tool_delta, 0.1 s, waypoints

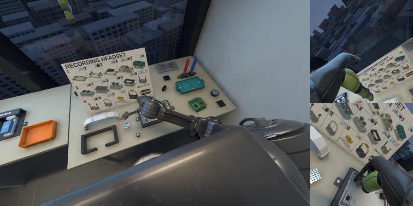R -69 573 315, -1 100 6, -34 -6 94, 6, tips 15 31 124, 16 59 126, 7 45 65, -10 42 57, -21 41 52. L -229 122 381, 0 100 0, 34 0 -94, 96, tips 15 12 123, 21 -106 124, 4 -106 125, -13 -107 122, -28 -104 102. Base. Head -20 58. Camera 622, 0 85 53, 100 0 0

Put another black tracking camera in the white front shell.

R501502505500500500494t501507498i501493498m500500500r500500500l501499501 L500500500 B499500500 E503496
